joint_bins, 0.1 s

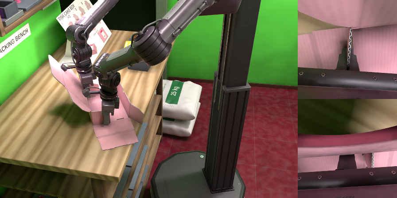R joints 61 2 -97 38 -62 -12 115, 528 -50 881, 0 0 -100, 17 -99 0, 0. L joints 54 25 -100 72 -48 -28 128, 458 114 846, 15 -1 -99, -3 -100 0, 3. Torso joints 945. Base. Camera 434 1208 1710, -11 -81 -57, -99 15 -2

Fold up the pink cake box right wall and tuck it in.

130 140 131 153 124 119 138 0 128 128 128 128 128 128 128 1 128 128 128 128
